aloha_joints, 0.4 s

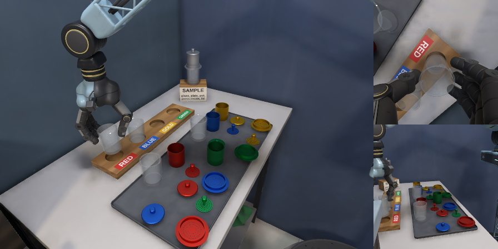R joints -22 56 12 70 -11 55 -10, 794 403 121, 0 1 -100, 71 71 0, 55, tips 0 -39 176, 30 35 178, 0 40 178, -30 35 178. Torso joints 609. Camera 218 680 530, 56 -62 -55, -75 -66 -2
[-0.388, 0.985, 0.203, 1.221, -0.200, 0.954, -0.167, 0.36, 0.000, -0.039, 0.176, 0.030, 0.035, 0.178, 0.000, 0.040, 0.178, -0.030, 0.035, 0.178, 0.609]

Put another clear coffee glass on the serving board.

[-0.390, 0.994, 0.199, 1.224, -0.204, 0.933, -0.164, 0.26, 0.000, -0.035, 0.175, 0.030, 0.034, 0.178, 0.000, 0.034, 0.178, -0.030, 0.034, 0.178, 0.610]
